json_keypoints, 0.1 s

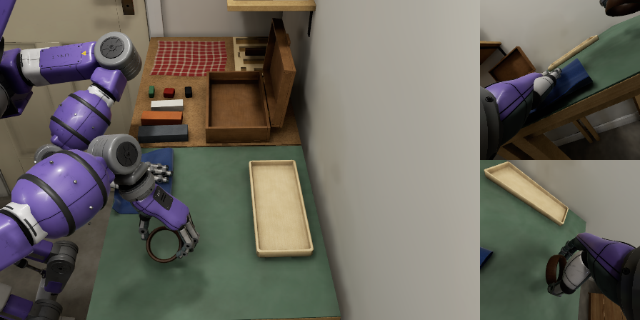R 531 -217 925, -20 -5 -98, 97 -16 -19, 65, tips 15 10 124, 21 89 125, 4 90 125, -12 84 122. L 431 3 816, 39 3 -92, -91 -15 -39, 29, tips 55 -104 74, 27 -143 97, 4 -153 102, -18 -145 97. Base. Camera 649 -789 1634, 4 75 -66, 100 -4 2
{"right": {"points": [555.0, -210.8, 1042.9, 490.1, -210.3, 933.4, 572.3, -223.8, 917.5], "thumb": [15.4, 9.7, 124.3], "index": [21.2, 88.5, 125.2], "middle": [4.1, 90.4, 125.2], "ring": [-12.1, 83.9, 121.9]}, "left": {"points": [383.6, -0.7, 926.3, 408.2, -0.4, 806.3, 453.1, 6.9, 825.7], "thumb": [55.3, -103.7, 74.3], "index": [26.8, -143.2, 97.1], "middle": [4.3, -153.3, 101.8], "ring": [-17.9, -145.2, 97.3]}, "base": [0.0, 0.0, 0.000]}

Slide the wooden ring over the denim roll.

{"right": {"points": [573.6, -238.3, 1041.8, 512.6, -207.9, 937.0, 580.1, -216.0, 918.9], "thumb": [16.3, 23.5, 123.2], "index": [20.9, 77.9, 125.1], "middle": [4.1, 85.3, 124.5], "ring": [-12.1, 83.7, 121.9]}, "left": {"points": [384.6, -0.2, 925.2, 408.4, -0.2, 805.1, 452.4, 6.9, 823.5], "index": [26.9, -143.6, 96.7], "middle": [4.6, -151.0, 104.3], "ring": [-18.5, -142.1, 100.9]}}
